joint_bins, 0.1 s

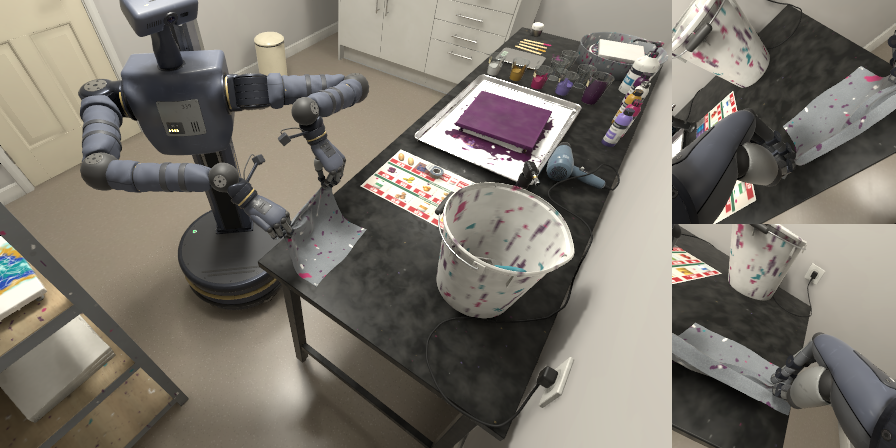R joints 87 -10 -89 73 -119 46 -131, 507 299 119, 0 28 -96, 66 72 21, 0, tips 14 37 125, 23 48 125, 6 50 126, -10 42 58, -22 41 52. L joints 122 100 -106 138 67 -98 78, 357 421 145, -7 -9 -99, -71 -69 11, 0, tips 15 -39 124, 21 -48 125, 4 -48 126, -13 -47 122, -28 -49 109. Torso joints 558. Camera 1177 351 898, -66 8 -75, 12 99 0

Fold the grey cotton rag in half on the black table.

131 132 130 137 126 133 129 0 128 128 128 128 128 128 128 128 128 128 128 128 128 128 128 135 127 131 129 135 121 128 0 128 128 128 128 128 128 128 128 128 128 128 128 128 128 128 129
